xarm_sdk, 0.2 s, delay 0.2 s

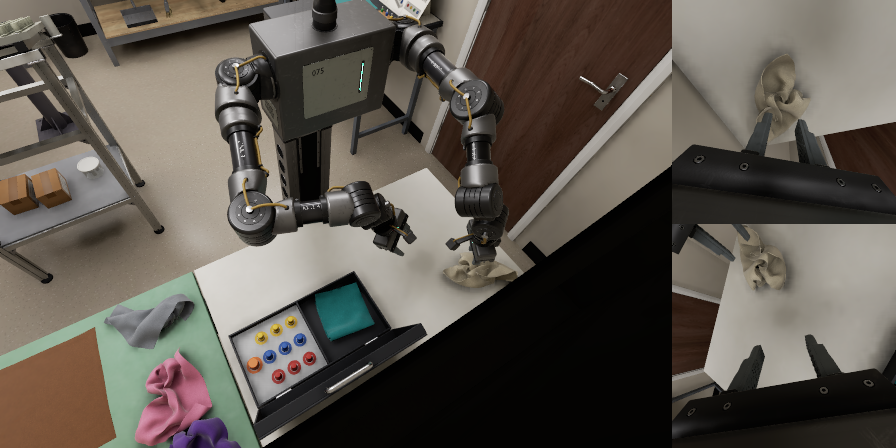R 543 4 977, 20 53 -83, 55 -76 -35, 58. L 670 170 965, 4 23 -97, -89 46 7, 33. Base. Camera 865 -448 1835, -46 30 -84, 49 87 5
right.set_servo_cartesian([543.0, 4.0, 977.0, -157.2, -26.3, 25.2])
right.set_gripper_position(449)
left.set_servo_cartesian([669.9, 169.7, 964.7, 175.9, 12.7, -118.1])
left.set_gripper_position(258)
base.move(0.0, 0.0, 0.0)

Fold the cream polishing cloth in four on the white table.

right.set_servo_cartesian([543.8, 4.8, 972.2, -152.0, -24.5, 16.2])
right.set_gripper_position(480)
left.set_servo_cartesian([673.2, 170.3, 957.5, 174.9, 18.9, -129.6])
left.set_gripper_position(251)
